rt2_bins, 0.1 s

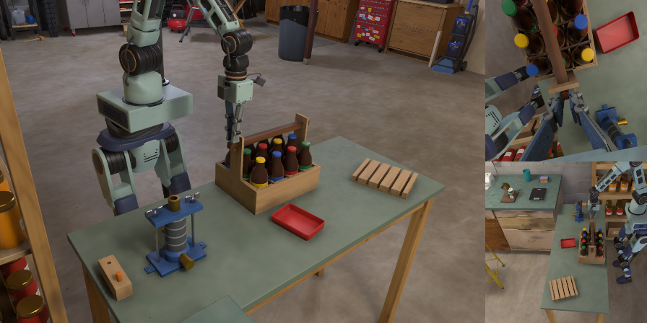R 421 60 244, 0 -1 -100, 99 -13 0, 12. Base. Camera 1206 -727 779, -60 64 -49, 71 70 5

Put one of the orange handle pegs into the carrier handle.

0 128 128 128 128 128 128 199 128 128 128
